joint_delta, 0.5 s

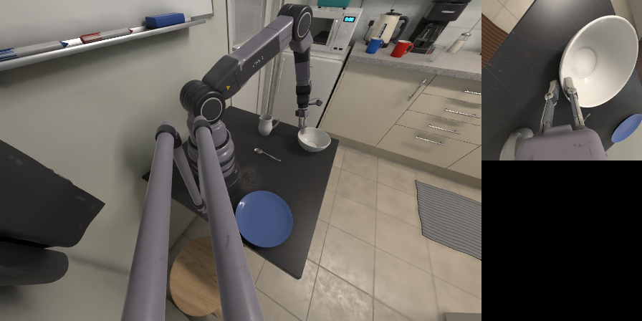R joints -24 62 90 -34 36 38, 464 137 60, 8 -32 -94, 25 -91 33, 11. Camera -1 -424 565, 16 65 -75, 97 -25 0

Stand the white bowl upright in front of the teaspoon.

R499461514515523481490
